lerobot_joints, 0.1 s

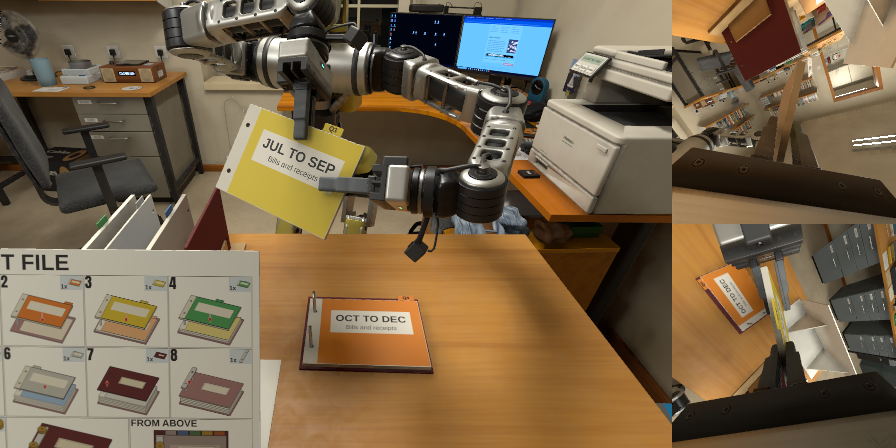R joints 108 -8 -82 74 -109 87 -7, 493 145 1137, 58 13 -80, 81 -5 58, 8. L joints 82 51 -87 60 -7 79 49, 539 205 1079, 1 -100 -10, 81 -5 58, 20. Torso joints 403. Base. Camera 995 362 1327, -80 -26 -55, -31 95 1
{"right_j1.pos": 108.3, "right_j2.pos": -7.8, "right_j3.pos": -82.2, "right_j4.pos": 74.3, "right_j5.pos": -108.5, "right_j6.pos": 87.3, "right_j7.pos": -6.9, "right_grip.pos": 7, "left_j1.pos": 81.9, "left_j2.pos": 50.8, "left_j3.pos": -87.2, "left_j4.pos": 60.4, "left_j5.pos": -7.4, "left_j6.pos": 79.5, "left_j7.pos": 49.5, "left_grip.pos": 18, "t1.pos": 403.1, "forward.pos": 0.0, "left.pos": 0.0, "turn_left.pos": 0.0}

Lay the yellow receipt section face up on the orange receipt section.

{"right_j1.pos": 108.3, "right_j2.pos": -7.8, "right_j3.pos": -82.2, "right_j4.pos": 74.4, "right_j5.pos": -108.6, "right_j6.pos": 87.4, "right_j7.pos": -6.8, "right_grip.pos": 0, "left_j1.pos": 81.9, "left_j2.pos": 50.7, "left_j3.pos": -87.2, "left_j4.pos": 60.9, "left_j5.pos": -7.5, "left_j6.pos": 78.9, "left_j7.pos": 49.5, "left_grip.pos": 0, "t1.pos": 403.2, "forward.pos": 0.0, "left.pos": 0.0, "turn_left.pos": 0.0}
